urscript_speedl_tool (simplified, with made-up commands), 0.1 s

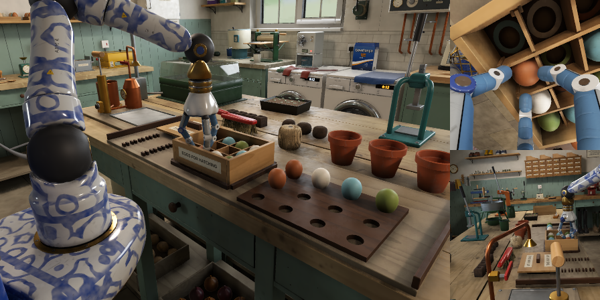R -69 307 822, -2 100 1, 98 2 -19, 38, tips 0 -27 147, 23 13 146, -24 15 147. Base. Camera 386, -1 36 93, 100 2 0

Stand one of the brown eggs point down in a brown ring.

speedl(in_tool([0.001, -0.001, -0.067, 0.00, 0.00, 0.00]), a=5)
rq_move(183)
set_thumb([0.000, 0.000, 0.000])
set_index([0.000, 0.000, 0.000])
set_middle([0.000, 0.000, 0.000])
set_base([0.000, 0.000, 0.00])
